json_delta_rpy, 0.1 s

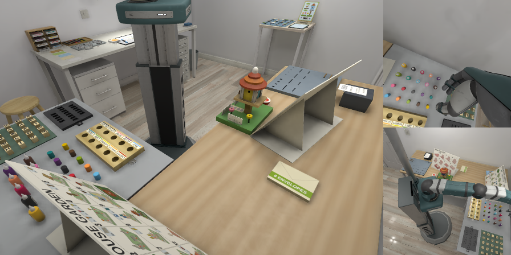R 675 -285 1118, -30 47 -83, 50 -66 -56, 31, tips 15 24 125, 24 70 126, 6 70 125. Base. Camera 1095 335 1357, -78 -10 -62, -11 99 -2

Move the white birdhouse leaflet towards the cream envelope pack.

{"arm": {"position": {"x": 0.2, "y": 0.5, "z": 0.0}, "grip": 0.33}, "base": {"forward": 19.3, "left": 0.3, "turn_left": 2.1}}
